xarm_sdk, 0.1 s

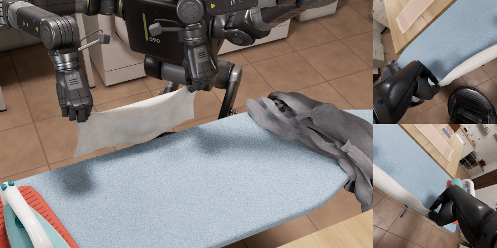R 549 -44 1014, -1 -10 -99, 69 72 -8, 0, tips 15 30 124, 19 43 123, 6 45 63, -10 43 56, -22 42 51. L 332 164 1016, -21 -22 -95, -66 -69 31, 0, tips 15 -37 123, 17 -51 124, 6 -45 63, -10 -43 56, -22 -42 51. Camera 1345 516 1893, -68 -25 -69, -35 94 2
right.set_servo_cartesian([549.3, -43.5, 1013.9, -175.5, 3.9, 136.4])
right.set_gripper_position(0)
right.move_thumb(14.9, 29.7, 123.8)
right.move_index(18.6, 43.5, 122.9)
right.move_middle(6.4, 45.0, 62.6)
right.move_ring(-10.1, 43.2, 55.7)
right.move_little(-21.9, 41.6, 50.6)
left.set_servo_cartesian([331.7, 163.7, 1015.6, 162.2, 0.1, -43.6])
left.set_gripper_position(0)
left.move_thumb(15.2, -37.0, 123.1)
left.move_index(16.9, -51.2, 123.7)
left.move_middle(6.4, -44.6, 62.8)
left.move_ring(-10.3, -43.1, 56.1)
left.move_little(-22.0, -42.1, 51.1)

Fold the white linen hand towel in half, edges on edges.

right.set_servo_cartesian([560.8, -32.1, 1003.9, -175.0, 3.7, 136.5])
right.move_thumb(16.2, 43.0, 120.0)
right.move_index(19.8, 32.9, 117.5)
right.move_middle(6.4, 44.7, 63.2)
right.move_ring(-10.2, 43.5, 55.6)
right.move_little(-21.5, 41.4, 50.9)
left.set_servo_cartesian([343.0, 174.8, 1006.0, 160.6, 0.2, -43.6])
left.set_gripper_position(3)
left.move_thumb(16.2, -47.9, 119.2)
left.move_index(18.8, -42.7, 120.6)
left.move_middle(6.3, -43.9, 63.6)
left.move_ring(-10.4, -43.4, 56.0)
left.move_little(-21.5, -41.5, 51.3)
